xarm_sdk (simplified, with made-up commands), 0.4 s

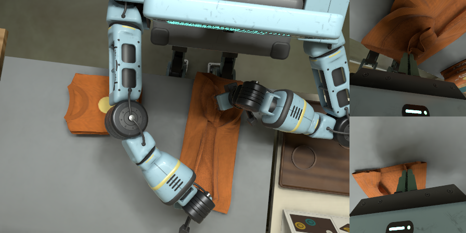R 613 -15 832, 4 -9 -100, -2 -100 9, 3. L 265 60 859, -11 -26 -96, 46 -87 19, 3. Base. Camera 476 -81 2002, -11 -1 -99, -12 99 0
right.set_servo_cartesian([613.0, -15.1, 832.1, 174.9, -2.3, -1.0])
right.set_gripper_position(22)
left.set_servo_cartesian([265.1, 60.2, 859.4, 169.0, 12.7, 25.3])
left.set_gripper_position(23)
base.move(0.0, 0.0, 0.0)

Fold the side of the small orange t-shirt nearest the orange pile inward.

right.set_servo_cartesian([614.0, -13.6, 828.2, 174.9, -2.4, -1.0])
right.set_gripper_position(42)
left.set_servo_cartesian([265.6, 65.5, 847.0, 169.2, 12.6, 26.8])
left.set_gripper_position(43)
base.move(0.1, 0.0, 0.0)
